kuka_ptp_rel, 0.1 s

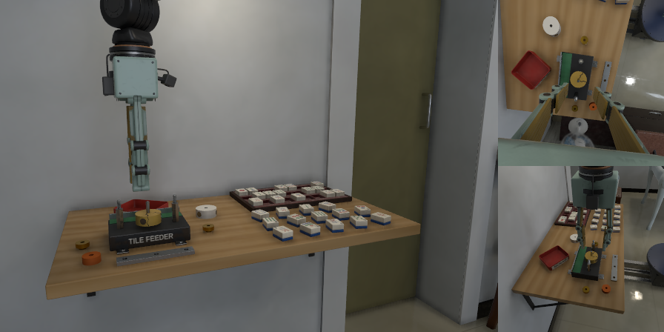R joints -43 58 82 1 40 -48, 695 627 150, 0 1 -100, -100 0 0, 68. Torso joints 241. Camera -105 684 312, 92 -36 -18, -36 -93 0

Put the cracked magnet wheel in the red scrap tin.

PTP_REL {A1 0.35, A2 0.41, A3 0.10, A4 0.09, A5 -0.54, A6 -0.42}
